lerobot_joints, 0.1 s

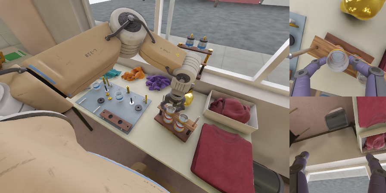R joints -25 133 37 103 -67 16 61, 460 -432 370, 40 -10 -91, 26 97 0, 126, tips 0 -74 146, 0 74 147. L joints 104 3 -121 83 -63 6 -76, 457 134 130, 16 7 -99, 40 -91 0, 42, tips 0 29 145, 0 -29 146. Torso joints 437. Base. Head 36 48. Camera 91 44 627, 54 39 -74, 59 -81 0
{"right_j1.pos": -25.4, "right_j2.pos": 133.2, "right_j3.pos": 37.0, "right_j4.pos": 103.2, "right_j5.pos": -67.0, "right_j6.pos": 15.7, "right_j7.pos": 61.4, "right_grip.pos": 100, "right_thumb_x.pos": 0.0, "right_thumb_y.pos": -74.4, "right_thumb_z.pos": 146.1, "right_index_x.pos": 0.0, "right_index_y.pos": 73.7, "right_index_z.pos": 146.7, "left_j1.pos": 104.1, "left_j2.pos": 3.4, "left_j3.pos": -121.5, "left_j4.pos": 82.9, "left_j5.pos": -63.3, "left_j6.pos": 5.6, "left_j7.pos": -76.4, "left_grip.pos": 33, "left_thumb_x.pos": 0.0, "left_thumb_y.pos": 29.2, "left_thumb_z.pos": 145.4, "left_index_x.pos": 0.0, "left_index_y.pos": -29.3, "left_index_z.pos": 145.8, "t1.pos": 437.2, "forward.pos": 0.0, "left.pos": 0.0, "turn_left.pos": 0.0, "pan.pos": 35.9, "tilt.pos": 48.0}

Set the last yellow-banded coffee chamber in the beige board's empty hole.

{"right_j1.pos": -25.4, "right_j2.pos": 133.2, "right_j3.pos": 37.1, "right_j4.pos": 103.1, "right_j5.pos": -67.0, "right_j6.pos": 15.8, "right_j7.pos": 61.4, "right_grip.pos": 100, "right_thumb_x.pos": 0.0, "right_thumb_y.pos": -74.4, "right_thumb_z.pos": 146.1, "right_index_x.pos": 0.0, "right_index_y.pos": 73.6, "right_index_z.pos": 146.8, "left_j1.pos": 104.0, "left_j2.pos": 3.5, "left_j3.pos": -121.5, "left_j4.pos": 82.9, "left_j5.pos": -63.2, "left_j6.pos": 5.5, "left_j7.pos": -76.5, "left_grip.pos": 32, "left_thumb_x.pos": 0.0, "left_thumb_y.pos": 30.8, "left_thumb_z.pos": 145.4, "left_index_x.pos": 0.0, "left_index_y.pos": -29.8, "left_index_z.pos": 145.8, "t1.pos": 437.2, "forward.pos": 0.1, "left.pos": -0.1, "turn_left.pos": 0.0, "pan.pos": 35.8, "tilt.pos": 48.0}
